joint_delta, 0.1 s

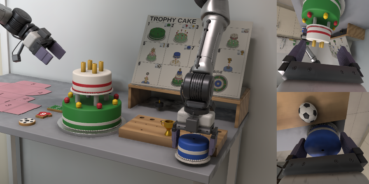R joints -33 18 -91 43 -57 -41 0, -330 -213 44, 0 0 -100, -64 -77 0, 94. L joints -4 49 -64 110 77 -46 -92, 95 138 231, -38 -67 -64, 87 -49 0, 94. Torso joints 702. Base. Camera -1219 235 465, 92 -29 -26, -29 -96 4

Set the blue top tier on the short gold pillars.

R502490499479494507512500 B500500500
